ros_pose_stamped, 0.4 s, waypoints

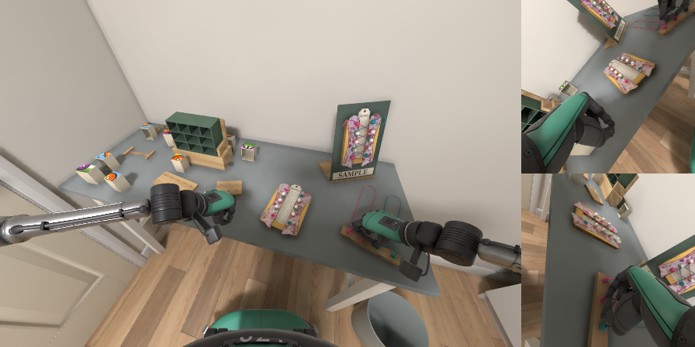R 348 -313 20, 9 -7 -99, 82 57 3, 0, tips 17 38 105, 19 52 107, 7 44 68, -10 40 61, -21 40 55. L 377 100 72, 0 0 -100, -79 61 0, 0, tips 13 -41 123, 18 -52 126, 6 -44 68, -10 -42 60, -22 -40 54. Base. Head 0 41. Camera 121 0 538, 69 0 -72, 0 -100 0
right_pose: {position: {x: 0.3481, y: -0.3134, z: 0.0198}, orientation: {x: 0.461, y: 0.885, z: -0.009, w: 0.055}}
right_gripper: {position: 0.0000}
right_thumb: {thumb_x: 0.0175, thumb_y: 0.0377, thumb_z: 0.1050}
right_index: {index_x: 0.0192, index_y: 0.0519, index_z: 0.1067}
right_middle: {middle_x: 0.0067, middle_y: 0.0440, middle_z: 0.0682}
right_ring: {ring_x: -0.0098, ring_y: 0.0404, ring_z: 0.0609}
right_little: {little_x: -0.0213, little_y: 0.0401, little_z: 0.0549}
left_pose: {position: {x: 0.3768, y: 0.0996, z: 0.0719}, orientation: {x: -0.443, y: 0.897, z: 0.000, w: 0.002}}
left_gripper: {position: 0.0000}
left_thumb: {thumb_x: 0.0135, thumb_y: -0.0410, thumb_z: 0.1232}
left_index: {index_x: 0.0180, index_y: -0.0517, index_z: 0.1257}
left_middle: {middle_x: 0.0061, middle_y: -0.0439, middle_z: 0.0679}
left_ring: {ring_x: -0.0099, ring_y: -0.0416, ring_z: 0.0600}
left_little: {little_x: -0.0218, little_y: -0.0403, little_z: 0.0543}
base: {forward: 0.0000, left: 0.0000, turn_left: 0.000}
head: {pan: 0.000, tilt: 0.720}

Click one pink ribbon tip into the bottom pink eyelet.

right_pose: {position: {x: 0.3482, y: -0.3129, z: 0.0316}, orientation: {x: 0.461, y: 0.885, z: -0.009, w: 0.055}}
right_gripper: {position: 0.0001}
right_thumb: {thumb_x: 0.0174, thumb_y: 0.0401, thumb_z: 0.1041}
right_index: {index_x: 0.0192, index_y: 0.0490, index_z: 0.1057}
right_middle: {middle_x: 0.0068, middle_y: 0.0440, middle_z: 0.0673}
right_ring: {ring_x: -0.0099, ring_y: 0.0408, ring_z: 0.0604}
right_little: {little_x: -0.0214, little_y: 0.0401, little_z: 0.0538}
left_pose: {position: {x: 0.3768, y: 0.0995, z: 0.0720}, orientation: {x: -0.443, y: 0.897, z: 0.000, w: 0.002}}
left_gripper: {position: 0.0001}
left_thumb: {thumb_x: 0.0144, thumb_y: -0.0443, thumb_z: 0.1218}
left_index: {index_x: 0.0177, index_y: -0.0482, index_z: 0.1247}
left_middle: {middle_x: 0.0061, middle_y: -0.0439, middle_z: 0.0680}
left_ring: {ring_x: -0.0100, ring_y: -0.0416, ring_z: 0.0602}
left_little: {little_x: -0.0214, little_y: -0.0409, little_z: 0.0538}
base: {forward: -0.0001, left: 0.0000, turn_left: 0.000}
